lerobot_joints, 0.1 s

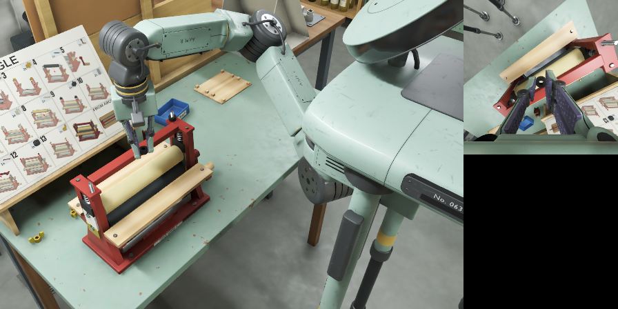R joints 28 117 -66 104 -57 104 -59, 570 224 289, 0 -1 -100, 57 82 -1, 17. Torso joints 617. Base. Camera -56 650 928, 48 -56 -67, -76 -65 0
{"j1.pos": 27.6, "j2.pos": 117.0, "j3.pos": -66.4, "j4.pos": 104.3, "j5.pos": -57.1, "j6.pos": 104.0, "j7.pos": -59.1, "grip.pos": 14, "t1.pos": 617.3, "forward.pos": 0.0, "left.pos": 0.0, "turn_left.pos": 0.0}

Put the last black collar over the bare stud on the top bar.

{"j1.pos": 17.8, "j2.pos": 116.9, "j3.pos": -69.6, "j4.pos": 97.8, "j5.pos": -59.9, "j6.pos": 104.4, "j7.pos": -58.7, "grip.pos": 1, "t1.pos": 618.3, "forward.pos": 0.0, "left.pos": 0.0, "turn_left.pos": 0.0}
